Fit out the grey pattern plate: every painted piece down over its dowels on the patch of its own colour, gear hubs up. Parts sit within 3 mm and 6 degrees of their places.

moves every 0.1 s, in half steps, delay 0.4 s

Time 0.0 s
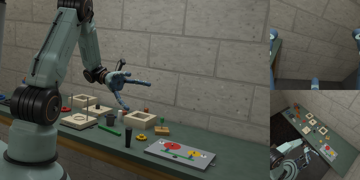C514 R503565525574509433432514428142t500418647i571541647m429541647e445490513

hold
B501501501
B504505502
B508511504
B512516506
B516521508
B519525510
B522528512
B524531513
B526534514
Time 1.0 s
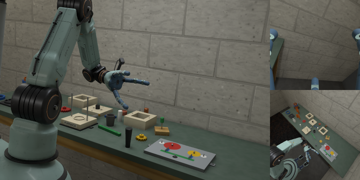C514 R500565534575509434434514426142t500418647i571541647m429541647e442490521

B527536514
B528537515
B528537515
B528537515
B527536514
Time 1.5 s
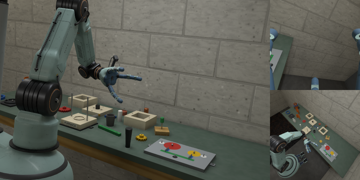C514 R492565559578509438437514423142t500418647i571541647m429541647e435490543

B525533513
B523531513
B521527511
B518523509
B515519508
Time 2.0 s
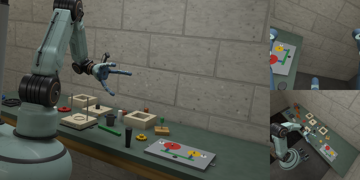C514 R481565586581509442442513420142t500418647i571541647m429541647e425490567

B511514506
B507509504
hold
hold
hold
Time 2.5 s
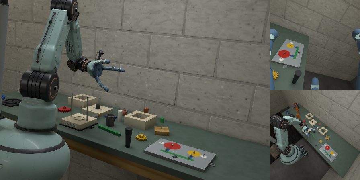C514 R474565601583509445444513418142t500418647i571541647m429541647e418490581

hold
hold
R512526504507500501500t500504500i496498500m504498500
R528552504514500503500t500512500i490494500m510494500
R533560506524500505500i490494500m510494500
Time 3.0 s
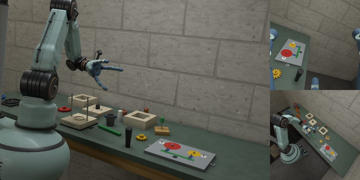C514 R473565603583509445445514418142t500418647i571541647m429541647e418490582

R533560506532500509500t500510499i491495499m509495499
R529554501536500509500t500506500i491495500m509495500
R526550500538500508500t500505500i490495500m510495500
R524546501538500508500t500505500i490494500m510494500
R524544501536500509500t500507500i490494500m510494500
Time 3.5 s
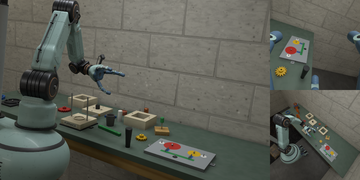C514 R478576604583519447444523421124t500430647i561535647m439535647e421493585

R524544501536498509500t500508500i490494500m510494500
R522542500536498509500t500508500i490494500m510494500
R521542498538500508500t500508500i490494500m510494500
R522542500538500508500t500509500i490494500m510494500
R523542499536500509500t500509500i489494500m511494500
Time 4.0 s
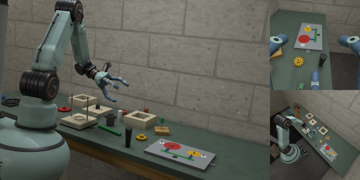C514 R486591605580543458441546434092t500441647i545526647m455526647e424491582

R523542499536500509500t500511500i489494500m511494500
R523542499538500508500t500512500i495497500m505497500
R523544499538500508500t500512500i495497500m505497500
R523546499536498509500t500512500
R523548499535498507500t500504499i493496498m507496498
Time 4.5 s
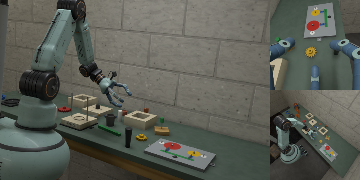C514 R492602605577559474437560451063t500453647i531518647m469518647e429490578

R525548498535500507500t500512496i482489492m518490492
R525550498534500508500t500505499i494497498m506497498
R527554498531500507500t500512496i489494495m511494495
R529552501526500506500t500497502i511506504m490506504
R527550502517500504500
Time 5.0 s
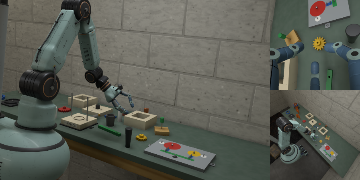C514 R499616605572570498432569475034t500470646i519511645m481511645e436491577

R523544503i511506504m489506504
R514526503
hold
hold
hold
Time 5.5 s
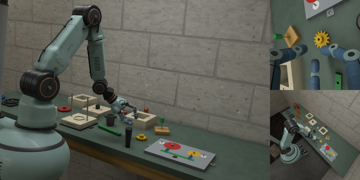C514 R506629605569572511429569489036t500473646i522513646m479513646e447500581

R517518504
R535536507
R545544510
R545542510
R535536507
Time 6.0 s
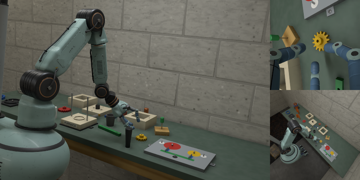C514 R508632606569572511429570489041t500472646i525514646m476514646e449502583

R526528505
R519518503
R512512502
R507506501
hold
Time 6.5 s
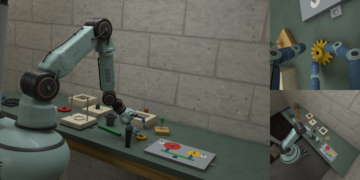C514 R518643608569572511429570489041t500472646i525514646m476514646e458512586

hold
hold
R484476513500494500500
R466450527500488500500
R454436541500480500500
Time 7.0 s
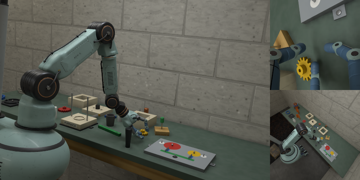C514 R520645608569572511429570489041t500472646i525514646m476514646e460514587

R453440548501476502500
R465460547501482502500
R479482539500490500500
R492496523
hold
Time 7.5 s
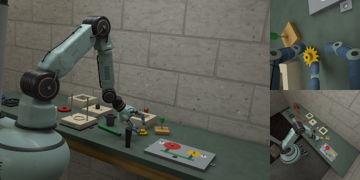C514 R512634615567572519431570481041t500472646i525514646m476514646e451504584

hold
hold
hold
R516518507
R533536512
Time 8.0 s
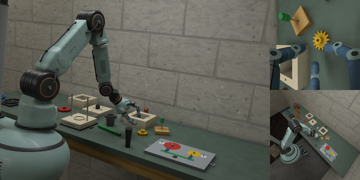C514 R509630621565572523432569477041t500472646i525514646m476514646e448502584

R544548517
R545548516
R538540513
R528528510
R518518508
R510514504
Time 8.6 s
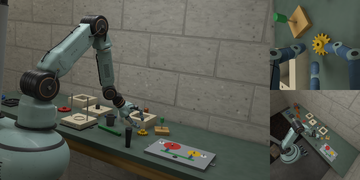C514 R516638624565572523432569477041t500472646i525514646m476514646e455511588

R505506502
R503502501
hold
hold
Ri492496500m508495500
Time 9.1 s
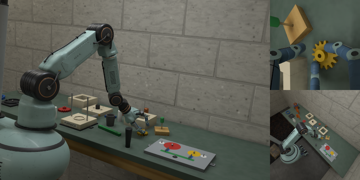C514 R521645626565572523432569477041t500472646i525514646m476514646e459517590

hold
Ri493496500m507496500
hold
Ri496497499m504498499
Ri494497499m506498499
Ri492497498m508498498
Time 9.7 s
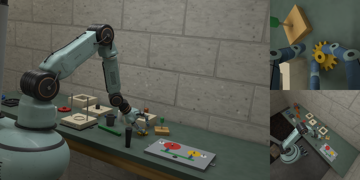C514 R522645626565572523432569477031t500472646i519511647m481510647e459517590

Ri491498497m509499497
Ri490499496m510499496
Ri489500495m511499495
hold
hold
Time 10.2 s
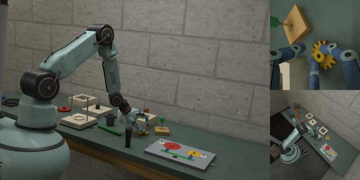C514 R522645626565572523432569477029t500472646i518509647m482509647e459517590

R500484500
R499468498
R497460499
R499462498
R501474502
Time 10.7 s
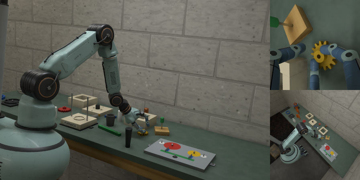C514 R522642626565572523432570477029t500472646i517510647m483509647e458516590

hold
hold
R500500500
R503498497
R521492478
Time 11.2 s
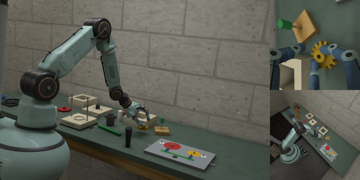C514 R522636626565572523432569477029t500472646i517510647m483509647e456510586

R543486458500502500500
R560482441498506501500
R570482432498508501500
R572484429500510500500
R572486429498512501500
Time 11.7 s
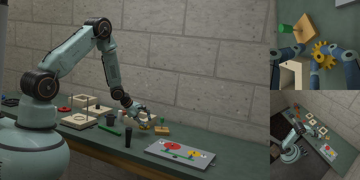C514 R526634622566572523432569477029t500472646i517510647m483509647e458509583

R574488428498514501500
R574490428497514499500
R574492428497514499500
R574492428498514501500
R572494429500514500500
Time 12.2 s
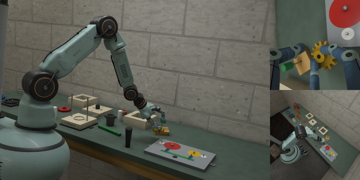C514 R548630601567573515429568484029t500472646i517510647m483509647e466508573

R572496429500512500500
R574498428497510499500
R572502429497510499500
R566506438500508500500
R553510450500504500500
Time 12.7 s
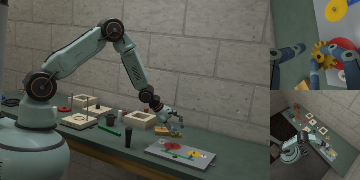C514 R568629581568573506427568492029t500472646i517510647m483509647e474511564

R536514466
R519516479
R508510492
hold
R500500500
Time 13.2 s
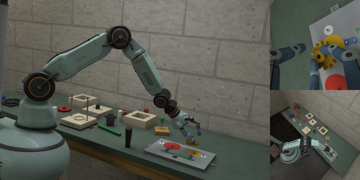C514 R582631568568573503427568495029t500472646i517510647m483509647e482518556

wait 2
R499504498
R501510497
R501518497503502501500
R500524496
R501522497
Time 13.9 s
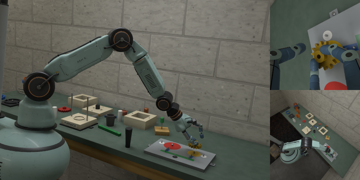C514 R582632567568573503427568494029t500472646i517510647m483509647e484519556

R502516499
R500512500
R500510500
R500512500
R500512500
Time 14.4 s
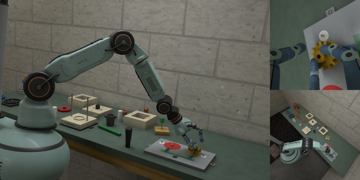C514 R583637566568574503427568496029t500472646i517510647m483509647e486523556

R500512500
R500512500
hold
Ri499500500m501501500
R500502500i499500501m502503501
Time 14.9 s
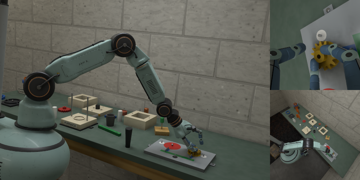C514 R583641566568573503427568496029t500472646i517510647m483509647e487525556

Ri498501501m503504501
Rm503502500
R502500499i499500499m501500499
R502498499t500499500i501500499m499499499
R503496501t500496500i503501499m497500499
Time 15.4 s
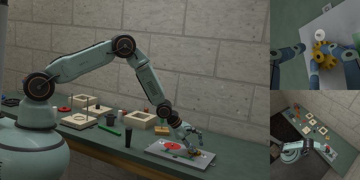C514 R582642566568573503427568496031t500472646i518510648m482510648e487525556

R503494501t500494500i504502499m496501499
R502494499t500494500i510506500m489507500
R500492500t500499500i509506500m491506500
R496480502m494505500
R490466506t500501500
R467458531
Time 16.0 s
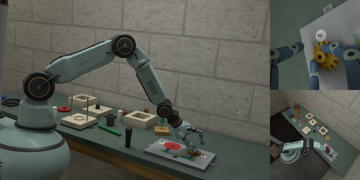C514 R583641566568574503427568496041t500466646i523512647m477511646e487525556

R445458555500502500500
R429466570500504500500
R425474576500506500500
R425482576501508502500
R425486574501508502500
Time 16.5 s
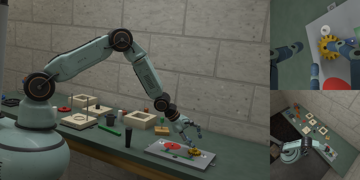C514 R576632572568573503427568496051t500467646i529516647m471516647e481516559

R423488577500510500500
R423488577500510500500
R423492577500510500500
R422492578500510500500
R425492576500510500500
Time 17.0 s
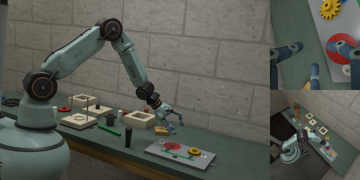C514 R556626593568573498427568502051t500466646i530516647m471516647e467508571

R426494578500512500500
R424496579500512500500
R425496576501512502500
R425496576501512502500
R425496576500510500500
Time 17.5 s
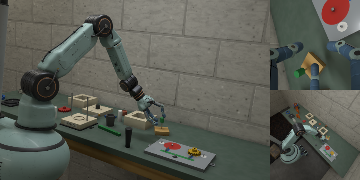C514 R533624616568573490428569510051t500466646i530517647m471516647e455507583

R426496578500510500500
R424498579502510499500
R426500578502510499500
R426500578500510500500
R424500579500510500500
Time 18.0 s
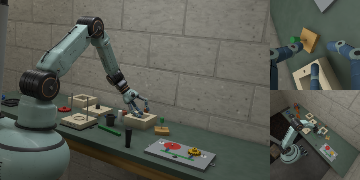C514 R512623637566573483429568517051t500466646i530517647m471516647e444510595

R424500579500508500500
R424502579500508500500
R426504578500506500500
R426506578500504500500
R431508574
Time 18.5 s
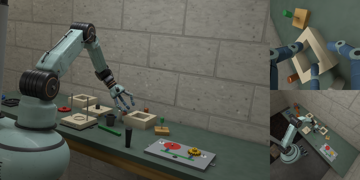C514 R491623658565573478431569523051t500466646i530517647m471516647e433519606

R446514559502502499500
R467516540
R484510519
R494504507
hold
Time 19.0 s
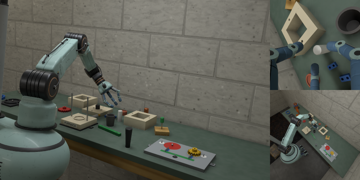C514 R475625675564572475432569526051t500466646i530517647m471516647e424533616

R502500499
hold
hold
hold
R502500499
hold
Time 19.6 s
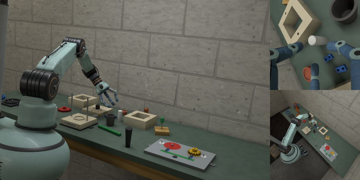C514 R473626678564572476432569526051t500466646i530517647m471516647e422536618

hold
hold
R517518495
R535538490
R544552486
R544550486
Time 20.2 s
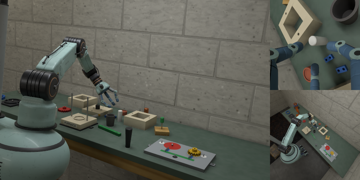C514 R473626678565572476432569526051t500466646i530517647m471516647e423536618

R539540488
R529530490
R518522492
R511516495
R506506498
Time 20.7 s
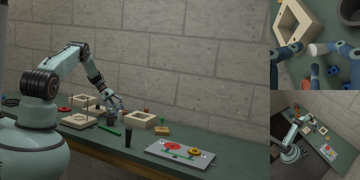C514 R483638674564572475432569526051t500466646i530517647m471516647e428543618

hold
hold
R500500500
Ri491495500m509495500
Ri489494500m511494500
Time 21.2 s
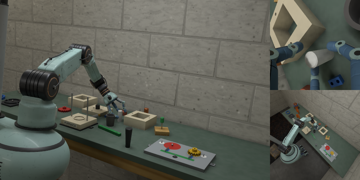C514 R486641673564572476432569526051t500466646i530517647m471516647e430544619

Ri490495500
hold
Ri496498499
Ri494498498m505498499
Ri492497497m507498498
Ri491497497m509497498
Ri490497497m511498497
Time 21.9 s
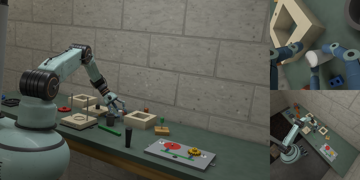C514 R486641673564572476432569526038t500466646i521511647m480511647e430544619

Ri489498497m512498496
hold
hold
R500484500
R500468500
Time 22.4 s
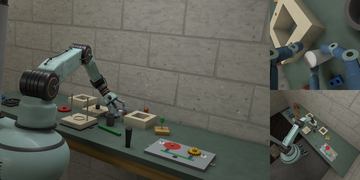C514 R486641673564572476432569526035t500467646i519510647m480510648e430544619

R500458500
R500462500
R500474500
hold
hold
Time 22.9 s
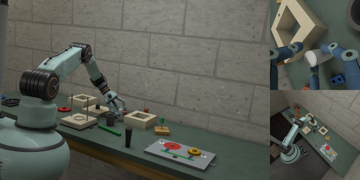C514 R486637673564572476432569526035t500467646i519510647m481510647e430541617

hold
hold
hold
hold
hold
